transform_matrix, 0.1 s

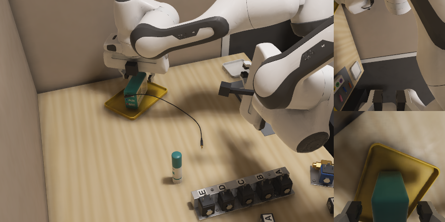R 731 -284 71, -3 -6 -100, -92 40 0, 70. L 466 -33 226, 20 -98 -1, -15 -4 99, 16. Camera 755 784 818, -8 -76 -64, -99 13 -4
right matrix: -0.395 -0.918 -0.026 0.731 -0.916 0.396 -0.063 -0.284 0.068 -0.001 -0.998 0.071; gripper: 0.070
left matrix: 0.967 -0.154 0.201 0.466 0.196 -0.045 -0.979 -0.033 0.160 0.987 -0.013 0.226; gripper: 0.016

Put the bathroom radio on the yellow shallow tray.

right matrix: -0.394 -0.919 -0.028 0.731 -0.917 0.395 -0.064 -0.282 0.070 0.001 -0.998 0.100
left matrix: 0.967 -0.154 0.202 0.466 0.197 -0.045 -0.979 -0.033 0.160 0.987 -0.014 0.226
